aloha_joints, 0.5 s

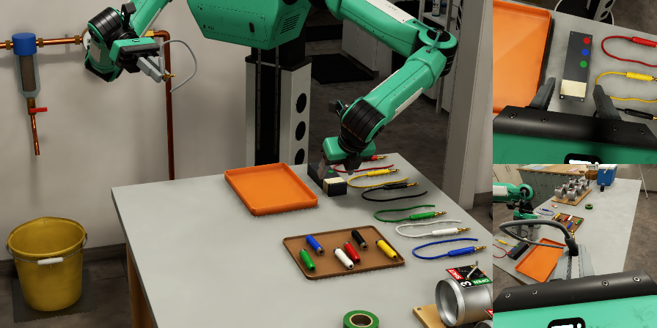R joints 55 0 -40 80 -109 61 -38, 677 187 1169, 18 91 -36, 98 -15 13, 12. L joints 39 71 -46 79 -75 101 -124, 470 531 945, -34 -46 -82, -79 61 -1, 63. Torso joints 719. Camera 2023 1329 1752, -75 -51 -41, -56 83 0
[0.684, 1.240, -0.810, 1.381, -1.302, 1.769, -2.158, 0.57, 0.967, -0.002, -0.691, 1.400, -1.898, 1.059, -0.660, 0.11, 0.719]

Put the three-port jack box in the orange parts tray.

[0.653, 1.226, -0.820, 1.374, -1.313, 1.729, -2.172, 0.52, 0.967, -0.002, -0.691, 1.401, -1.898, 1.059, -0.660, 0.00, 0.719]
